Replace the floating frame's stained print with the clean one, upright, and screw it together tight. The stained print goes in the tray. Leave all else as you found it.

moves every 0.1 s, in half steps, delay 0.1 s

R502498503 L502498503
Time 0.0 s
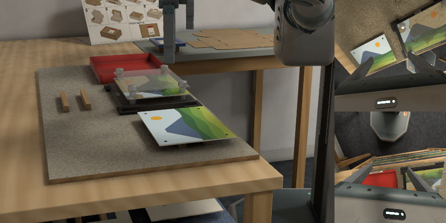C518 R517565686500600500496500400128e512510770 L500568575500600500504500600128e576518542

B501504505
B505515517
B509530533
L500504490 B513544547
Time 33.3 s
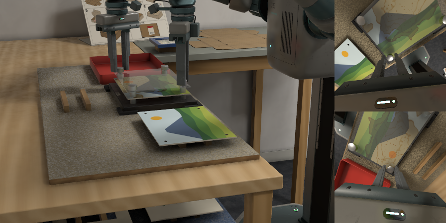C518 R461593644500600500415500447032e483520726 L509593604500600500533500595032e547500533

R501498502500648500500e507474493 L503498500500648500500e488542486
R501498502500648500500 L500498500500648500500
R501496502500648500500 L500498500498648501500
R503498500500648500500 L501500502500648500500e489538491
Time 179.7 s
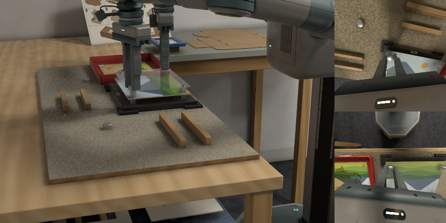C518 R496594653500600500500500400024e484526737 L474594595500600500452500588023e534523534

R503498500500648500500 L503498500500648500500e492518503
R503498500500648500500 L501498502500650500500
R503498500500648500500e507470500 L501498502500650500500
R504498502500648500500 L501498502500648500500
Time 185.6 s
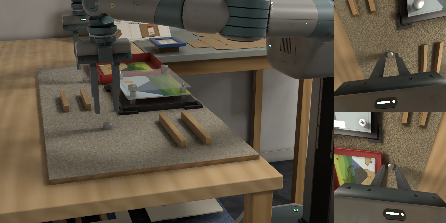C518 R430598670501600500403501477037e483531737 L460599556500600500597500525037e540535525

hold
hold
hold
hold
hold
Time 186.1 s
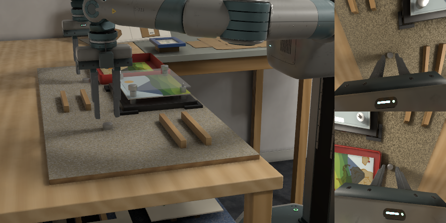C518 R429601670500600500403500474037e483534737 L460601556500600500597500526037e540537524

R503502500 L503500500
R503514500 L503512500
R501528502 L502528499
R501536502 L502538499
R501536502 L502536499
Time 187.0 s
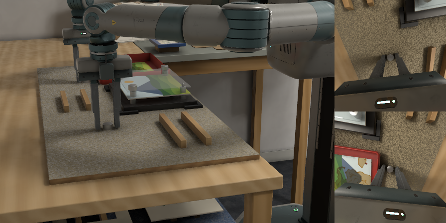C518 R429608670500600500403500474037e482537738 L460608555500600500597500526037e540541524

hold
hold
L501498502
hold
R503498500500500500493
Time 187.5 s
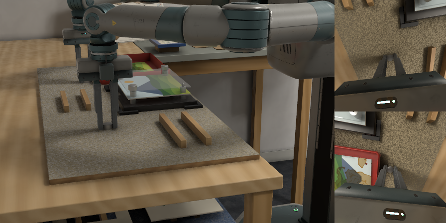C518 R430608670500600500403500474024e482537738 L460608555500600500597500526024e540541524

R503498500500500500504 L501498502500500500504
hold
hold
L503498500
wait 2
R501472502 L503470500
R501444502 L503444500
R500426500 L503418500500498500500e495458511
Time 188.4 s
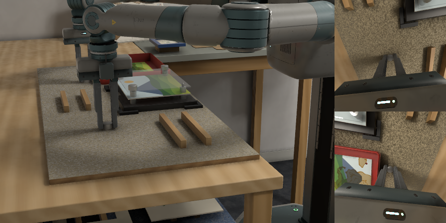C518 R429606670500600500403500474024e482537738 L460606555500600500597500526024e540541524

R504424499500496500500 L507408507500492500500e498450511
R513418491500478500500 L523406523500464500500
R523414484500456500500 L540408543500430500500
R536426475500432500500 L556432558500404500500e517448496
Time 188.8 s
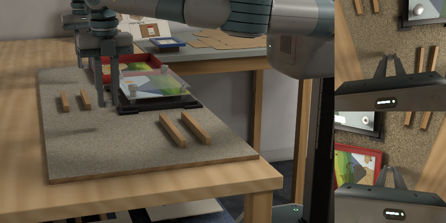C518 R430594669500600500405500469024e483531737 L462592557500600500593500536024e540533525

R544448469500418500500 L566458566499390498500e518456495
R546470465500410500500 L568484569500384497500e517470493
R548486464500408500500 L568496569502382499500e514476495
R548494464502406499500e498498480 L567500570502382499500
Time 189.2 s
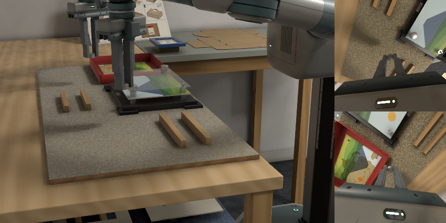C518 R436586664500600500429500430024e483527736 L472585567499600499556501583024e544525523

R549498465500406500500 L570500571502382499500
R549498465500406500500 L570498571502382499500
R549498465500406500500 L570498571502382499500
R548498464500406500500 L570498571502382499500e501472509
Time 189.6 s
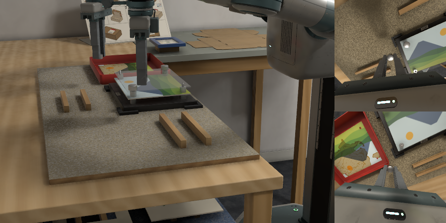C518 R444585658500600500474500403024e483527734 L483585578499600499493501600024e547521522

R548498464500406500500 L570500571502382499500e502466510
R548498464499406498500 L567498570502382499500e500462514
R549498465499406498500 L570498571502380499500e506434525
R551498464500402500500 L573498576500374500500e515384548
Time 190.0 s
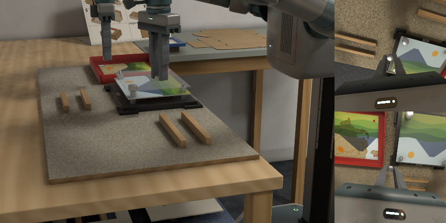C518 R451585651500600500527500404024e482527731 L494585589500600500433500574024e548515523

R551498461500402500500 L574498577500372500500e524344576
R547498467500412500500 L568498569500382500500e523360577
R536498475500432500500 L555496554502404499500e517402562
R523498484500456500500 L535498532502438499500e507452534
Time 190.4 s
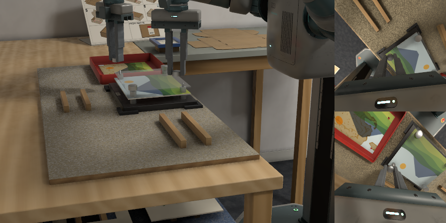C518 R459585645500600500572500430024e482528727 L506585601500600499401500515024e551494533

L518498515502468499500
hold
L504498502
hold
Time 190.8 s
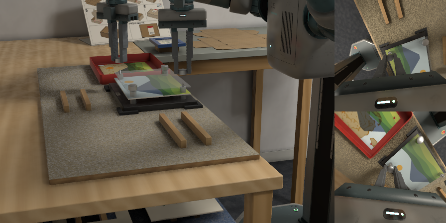C518 R460585644500600500581500441024e481529725 L509585604501600500400501495024e552488537

hold
hold
R501514502 L501516502
R503530500 L501530502
R503538500 L501538502
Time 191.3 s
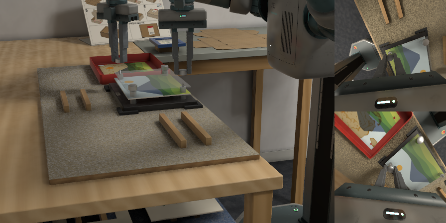C518 R461586644500600500581500441024e481529725 L509586604501600500400501495024e552488537

R503534500 L501534502
R503526500 L503526500500500503500
R503518500 L503518500
R501510502 L503510500
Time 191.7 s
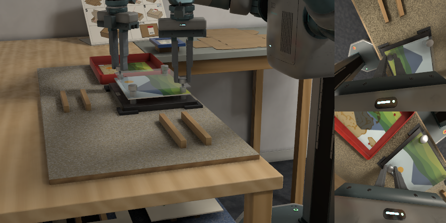C518 R461592644500600500581500441024e481532726 L509592604500600500400500495024e550490538

hold
hold
hold
R501502502498546501500 L501502502500546500500
R501502502500592500500 L503502500500592500500e490534483
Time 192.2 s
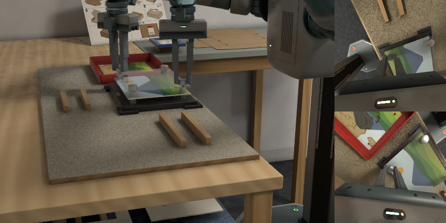C518 R461593644500600500581500441024e481533726 L509593604500600500400500495024e549491538

R501502502500630500500e502488499 L501502502500630500500
R501502502500644500500 L501502502500644500500
R501502502500648500500 L501502502500648500500
R501502502500650500500 L501502502500648500500e487550478
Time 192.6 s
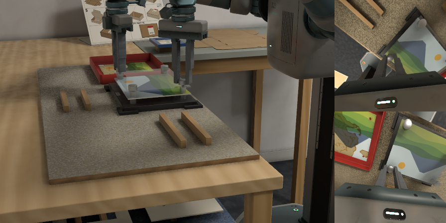C518 R461593644500600500535500406024e481531726 L509593604500600500414500551024e548496535

R501502502500650500500 L501502502500648500500
R501502502500650500500 L501502502499650498500e487542485
R501502502500650500500e502486496 L501502502499650498500
R501502502500650500500 L500502503500650500500
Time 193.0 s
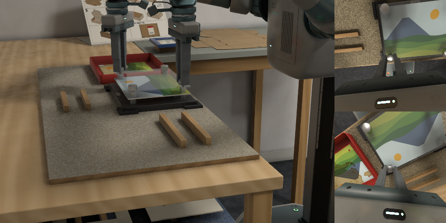C518 R461593644500600500454500411024e481529726 L509593604500600500480500598024e546503531

R501502502500650500500 L500502503500650500500
R501502502500650500500e504482495 L500502503500650500500e489540488
R501502502500650500500 L500502503500650500500
R501502502500650500500 L501502504500650500500
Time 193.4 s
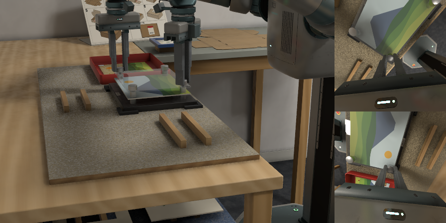C518 R461593644500600500403500475024e482526726 L509593604500600500559500580024e545510529

R501502502500650500500 L501502504500650500500e490538493
R503502500500650500500 L501502504502650499500
R503502500500650500500e505478494 L501502504502650499500e491534494
R503502500500648500500 L501502504502650499500
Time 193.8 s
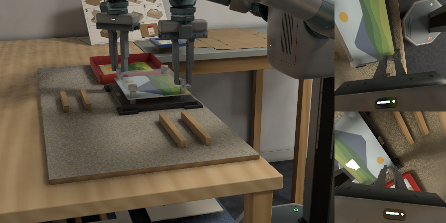C518 R461593644500600500417500555024e483523726 L509593603500600499600500510024e543515527

R503502500500648500500 L501502504502650499500
R503502500500650500500 L502502506502650499500e491536494
R503502500500650500500 L503502505500650500500
R503502500500650500500e506474491 L503502505500650500500e493528497
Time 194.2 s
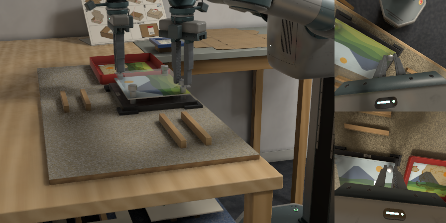C518 R461593644500600500485500599024e484519726 L508593604500600500574500433024e542520527

R503502500500650500500 L503502505502650499500
R503502500500650500500 L502502503502650499500
R503502500500650500500 L502502503502650499500e493532497
R503502500500642500500 L502502503502642499500
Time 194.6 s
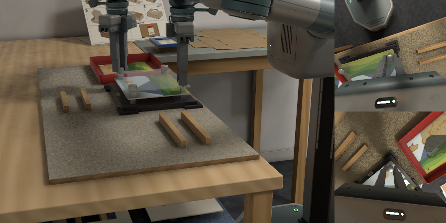C518 R461593644500600500564500577024e485514725 L508593604500600500500500400024e541524526

R503502500500602500500 L504502502500604500500
R503502500500558500500
hold
hold
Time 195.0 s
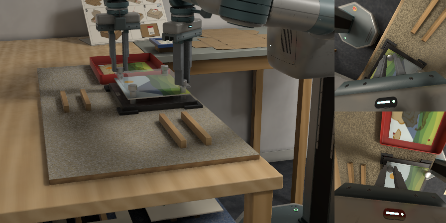C518 R461593644500600500597500525024e486511724 L508593604499600500441500420024e541528526

hold
hold
R503498500 L503498500500500500500
hold
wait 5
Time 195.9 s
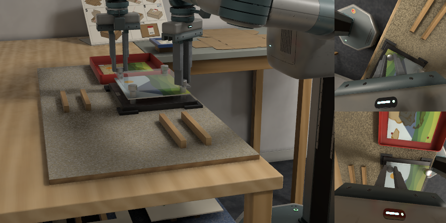C518 R461593644500600500598500522024e486510724 L508593604499600500438500421024e541528525

hold
R503498500500500500510 L503498500500500500510
R503498500500500500508 L503498500500500500508
hold
hold
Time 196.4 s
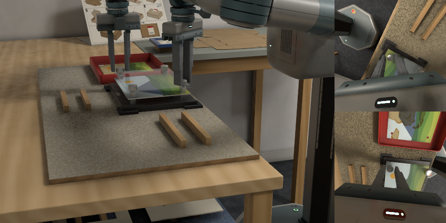C518 R461593644500600500598500522032e486510724 L509593604499600500438500421032e541528525

R501500502500490500500 L501500502500490500500
R501500502500450500500 L501500502500450500500
R501500502500404500500 L501500502500406500500
R501500502500372500500 L501500502500372500500e502480503
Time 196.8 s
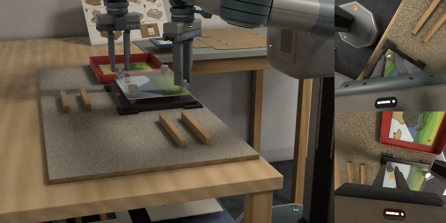C518 R461593644500600500594500535032e486511724 L509593604500600500450500413032e541528525

R501500502500358500500 L501500502500358500500
R501500502500354500500 L504498502500354500500
R503498500500352500500 L503498500500352500500e505474504
R503498500500352500500 L503498500500352500500
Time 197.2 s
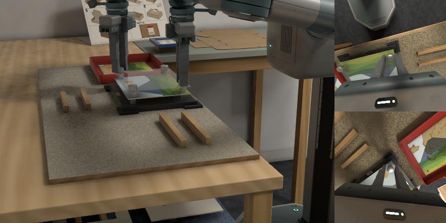C518 R461593644500600500541500591032e484516725 L509593604500600500526500403032e541524526

R501498502500352500500e493524500 L503498500500352500500
R501498502500352500500 L501498502500352500500
R501498502500352500500 L503498500500352500500e505472507
R503498500500352500500 L501498502500352500500
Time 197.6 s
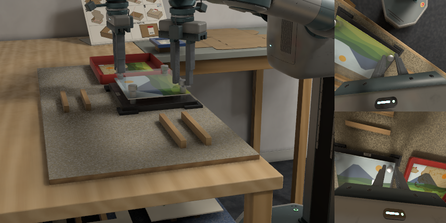C518 R461593644500600500460500592032e483520726 L509593604500600500589500454032e542520527

R503498500499352498500 L503498500500352500500
R503498500499352498500 L503496500500352500500e506470508
R501498502500352500500 L503498500500352500500
R503498500500352500500e496518498 L501496502500352500500
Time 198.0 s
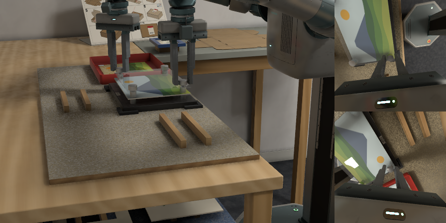C518 R461593644500600500405500532032e482524726 L509593604500600500594500535032e543515527

R503496500498352501500 L501498502500352500500
R501498502500352500500 L503498500500352500500e506466513
R501498502500352500500 L503498500500352500500
R503498500500352500500 L503496500500352500500
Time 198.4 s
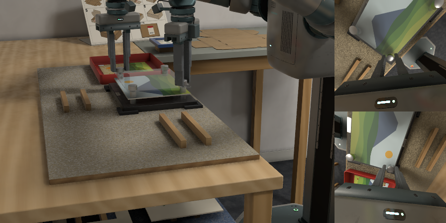C518 R461593644500600500413500451032e482527726 L509593604500600500537500593032e545510529

R503498500500352500500 L503498500500352500500e506464515
R503498500500352500500 L503498500500352500500
R501498502500352500500 L500498500500352500500
R501498502500352500500e498512497 L500498500500352500500e508460521
